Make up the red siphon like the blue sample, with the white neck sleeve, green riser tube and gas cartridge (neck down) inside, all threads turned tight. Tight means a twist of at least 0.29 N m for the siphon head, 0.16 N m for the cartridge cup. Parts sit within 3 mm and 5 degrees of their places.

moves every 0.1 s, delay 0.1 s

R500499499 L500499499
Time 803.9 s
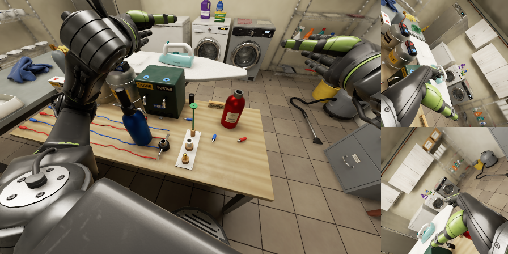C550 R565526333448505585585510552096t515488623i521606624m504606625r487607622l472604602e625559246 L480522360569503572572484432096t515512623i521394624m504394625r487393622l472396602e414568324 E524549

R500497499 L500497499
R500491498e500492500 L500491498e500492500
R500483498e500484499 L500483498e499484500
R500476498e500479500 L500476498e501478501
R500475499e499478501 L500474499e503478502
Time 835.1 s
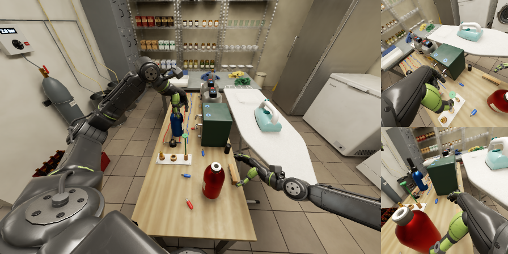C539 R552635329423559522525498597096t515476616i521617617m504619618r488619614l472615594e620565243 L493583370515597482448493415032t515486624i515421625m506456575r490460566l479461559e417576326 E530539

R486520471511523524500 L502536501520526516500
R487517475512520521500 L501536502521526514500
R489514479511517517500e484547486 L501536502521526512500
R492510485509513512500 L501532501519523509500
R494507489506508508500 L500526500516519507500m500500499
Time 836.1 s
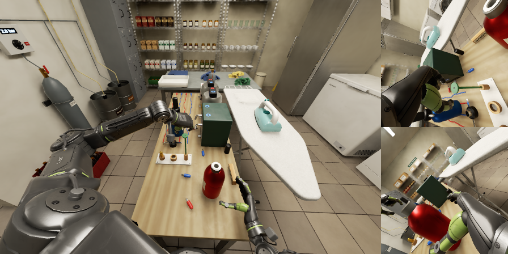C539 R544645314427509568568500573096t515476616i521617617m504619618r488619614l472615594e613601230 L493613375487590542404500470032t515486624i515421625m506456574r490460566l479461559e408581318 E530539

L500498498500500500500
R500499499
R497500502 L502502500
R492500505 L505507501t500498500i500502500
R487501510 L505512501t500497500i500503500
R483502515 L504515500t500499500i500501500
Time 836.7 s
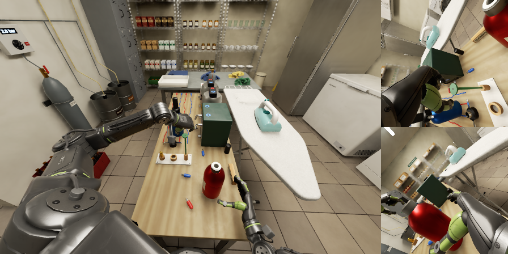C539 R541646316427509568568500573096t515476616i521617617m504619618r488619614l472615594e610603233 L494616376487589543404500471030t515484624i515422625m506456574r490460566l479461559e409583319 E530539

R481502517e484507518 L502515499t500497500i500503500
R481502516i500499501m500497501r500498502l500498502e484506518 L501511499t500499500i500501500
R482501515t500505503i500496503m500495503r500495503l500495504e485506516 L500506499t500496500i500504500
R483501514m500495503r500495503e485506515 Lt500496500i500504500
R486500512i500495503m500496503r500494503l500495504 Lt500496500i500504500
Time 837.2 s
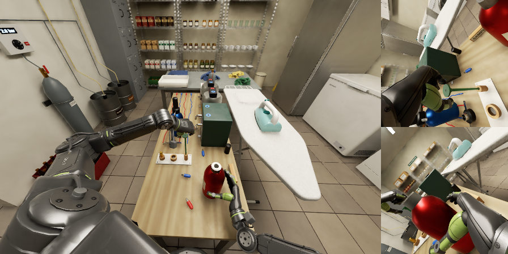C539 R532647325427509568568500573096t515478617i521615619m504615620r488616617l472612597e604606240 L495622376487589543404500471026t515481624i515425625m506456574r490460566l479461559e410585318 E530539

R490500509i501494503m500496503r500495503l500495503 Lt500496500i500504500
R495500504t500501501i501495503m500496503l500496503 L501496498t500496500i500504500
Rt500502501i500496503m500495503r500496502l500494504 L501492498t500496500i500504500
Rt500497498i500496502m500494502r500496502l500496503 L500483499t499496500i499504500
Ri500495502m500494501r500496502l500496503 L500474499t499500500i499500500
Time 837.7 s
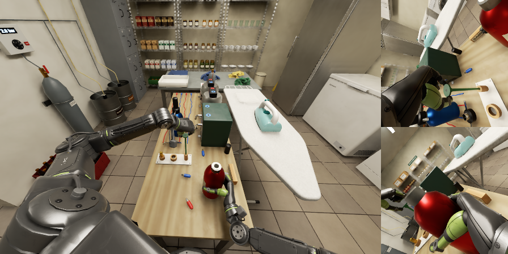C539 R528648328427509568568500573096t515482620i521608623m504609624r488609620l472605602e599608243 L495619375487589543404500471018t516476625i516430625m506457574r490460566l479461559e410585318 E530539

Ri500495502m500495501r500496501l500497502 L501465497500501500500t500496499i500504499m500500499r500500499
Ri500501499m500494500r500494500l500497502 L503459494500502500500t501495499i501506499m500500497r500500497l500500498
Rm500494500l500499500 L508458487500505500500t501493499i501507499
R499500499m500495500r500495500l500497502 L514460478500509500500m500500497r500500497l500500497
R499501499m500495500r500495500l500501499 L519463470500513500500t500494499m500500497r500500497
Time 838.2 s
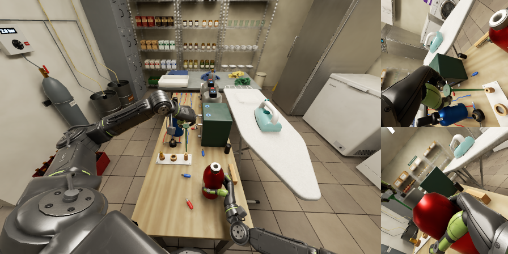C539 R528648328427509568568500573096t516478617i521605625m504599625r488601621l472600604e599608243 L497600372490590543403500476017t515475624i515431625m506457571r490460563l479461558e411580321 E530539

R500501498m500495500r500495500l500503499 L522465465500515500500m500500497l501499498
Rm500495500r500495500l500503499 L524466463500516501500m500500497r500499498l501499498
Rm500495500r500495500l500502499 L524466463500517501500
Rm500495500r500495500l500499501 L525466463500517500500
Rt500502501i500499500m500499500r499500500l501493504 L525466462499516500500m500499499r499499498l500499499
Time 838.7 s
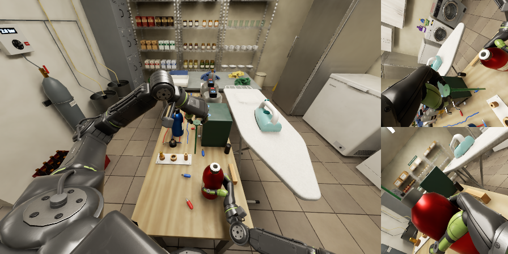C539 R528648328427509568568500573096t515478617i521603625m504593625r488593621l472601604e599608243 L510581354502589545400500506016t515475624i515431625m506456567r491459560l479460555e420576328 E530539

R500499499t500505502i500498501r500501500 L524466462499516500500
L524467462500517500500
Ri500499500m500499500l500498501 L524473463500517500500
Rt500503501r500499500 L524480465500516500500
Rm500498500l500498501 L520488471500513500500
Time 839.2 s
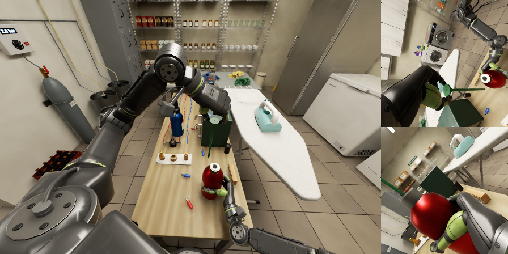C539 R528648328427509568568500573096t515482619i521600626m504593625r488593621l473595607e599608243 L523565334516589542407500536017t515475624i515431625m506456566r490458559l479459554e438570336 E530539

Rr500498500 L513495479499509500500
Rt500502501i500499500m500498500 L507498488499505500500
hold
Rm500498500
Rm500497500r500499500 L500500499500500499500
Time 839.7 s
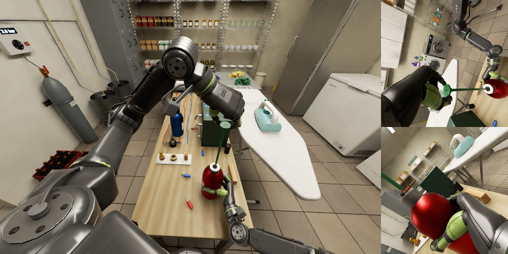C539 R528648328427509568568500573096t515484620i521598626m504592625r488592621l473593608e599608243 L529563326521590539412500547017t515475624i515431625m506456566r490458559l479459554e446568338 E530539

Rl500499500
hold
hold
hold
hold
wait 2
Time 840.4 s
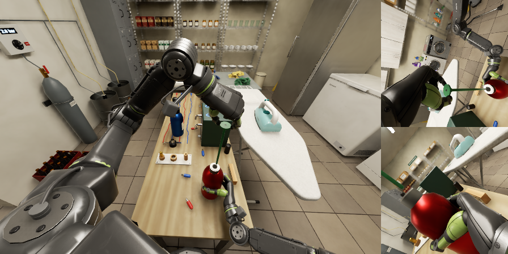C539 R528648328427509568568500573096t515484620i521598626m504592625r488592621l473592608e599608243 L529563326521590539412500547017t515475624i515431625m506456566r490458559l479459554e446568338 E530539

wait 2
L498500499498500503500
L496502499496500506500
L497506499496500505500
L498510499497500503500
L499515499
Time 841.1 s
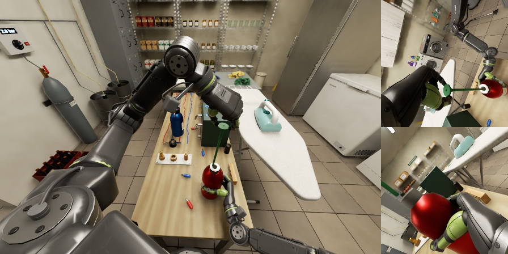C539 R528648328427509568568500573096t515484620i521598626m504592625r488592621l473592608e599608243 L527565326516592535412497547017t515475624i515431625m506456566r490458559l479459554e446568338 E530539

Rr500499500 L499519498
L500529498
L500536499t500497500
L500541499t500498500i500502500
L500542499t500498500i500503500
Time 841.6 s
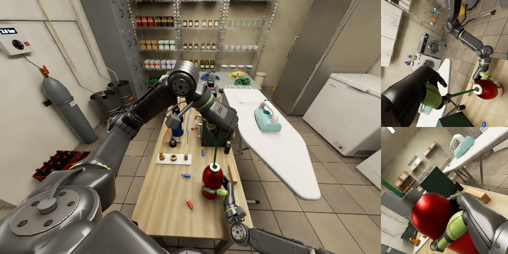C539 R528648328427509568568500573096t515484620i521598626m504592625r488592621l473592608e599608244 L527578326515593534412497547009t515470624i516437625m506456566r490458559l479459554e441576336 E530539

L500541499t500497499
L500540499t500498501i500502501m500501508r500501507l500502506
L500534498i500502501
L500517498t500499501i500503501r500501506
Lt499496500i500505500
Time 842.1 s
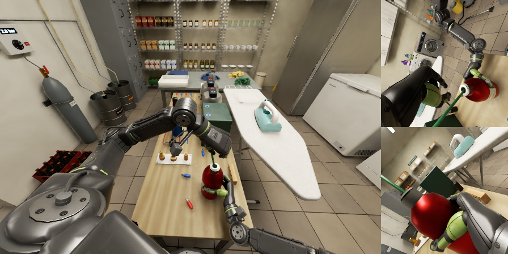C539 R528648328427509568568500573096t515484620i521598626m504592625r488592621l473592608e599608243 L527601326515593534412497547004t515467624i516439626m506457572r490460564l479461558e433588330 E530539

Lt499495500i500506500
L500499499t500495500i501506500
Lt500495500i501506500
L500498499t500507500i499496500
L500493499499499500500t500520500i498479499
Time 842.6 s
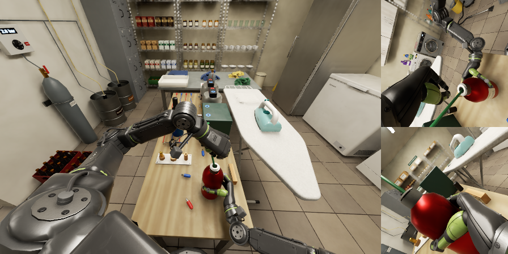C539 R528648328427509568568500573096t515484620i521598626m504592625r488592621l473592608e599608244 L527602327515593534412497547000t515461624i517446626m506457574r490460566l478461560e433588329 E530539

L500485499497498499500t500524500i498474500
L499475500494497499500i499478499
L498467502492496498500i500489499
L497462504491495498500
L496461506490494498500
